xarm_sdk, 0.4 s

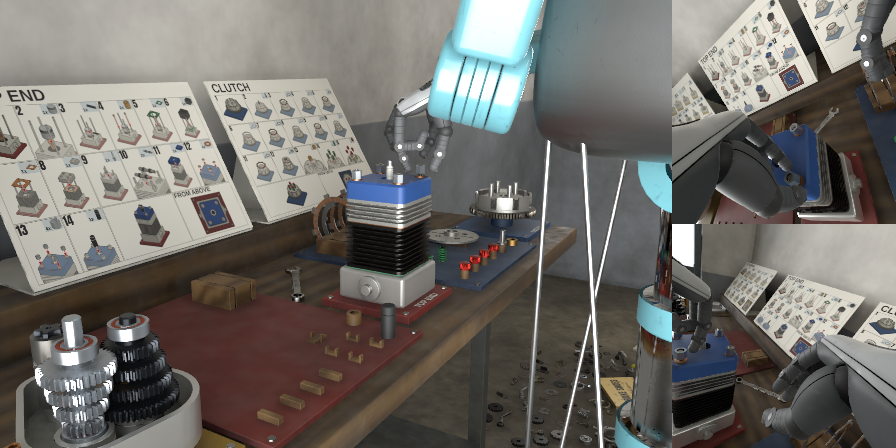R 516 -30 210, -32 39 -86, 52 84 19, 21, tips 15 29 125, 21 65 125, 4 65 125. L 393 64 205, 1 -1 -100, -62 -78 0, 12, tips 15 -27 124, 15 -65 126, 6 -44 74. Base. Camera -312 704 340, 80 -55 -23, -57 -82 -1
right.set_servo_cartesian([515.5, -30.2, 210.2, 167.8, -28.2, 154.2])
right.set_gripper_position(185)
right.move_thumb(15.0, 28.7, 124.6)
right.move_index(20.8, 64.7, 125.0)
right.move_middle(4.2, 64.6, 125.0)
left.set_servo_cartesian([393.1, 63.8, 205.4, -180.0, -0.5, -38.6])
left.set_gripper_position(109)
left.move_thumb(15.0, -27.4, 124.4)
left.move_index(15.1, -65.5, 125.8)
left.move_middle(6.2, -44.0, 74.3)
base.move(0.0, 0.0, 0.0)

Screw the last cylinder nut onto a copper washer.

right.set_servo_cartesian([515.2, -29.6, 210.6, 167.8, -28.2, 154.2])
right.set_gripper_position(183)
right.move_thumb(15.5, 29.3, 124.3)
right.move_index(20.8, 64.7, 124.9)
right.move_middle(4.2, 64.8, 125.1)
left.set_servo_cartesian([392.4, 64.0, 204.8, -179.9, -0.3, -39.3])
left.set_gripper_position(74)
left.move_thumb(15.0, -30.9, 124.4)
left.move_index(15.6, -60.5, 125.8)
left.move_middle(6.1, -43.5, 74.0)
